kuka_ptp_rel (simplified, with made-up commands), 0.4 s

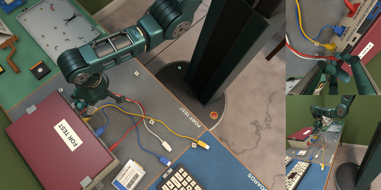R joints -2 16 83 -2 -110 -9, 519 19 909, 47 8 -88, 87 15 48, 20, tips 0 29 105, 11 6 153, -11 6 152. Torso joints 823. Base. Camera 444 300 1594, -15 -31 -94, -87 50 -3

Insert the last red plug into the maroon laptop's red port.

PTP_REL {A1 0.09, A2 0.77, A3 -1.16, A4 0.01, A5 0.36, A6 -0.09}
GRIP(18.7)
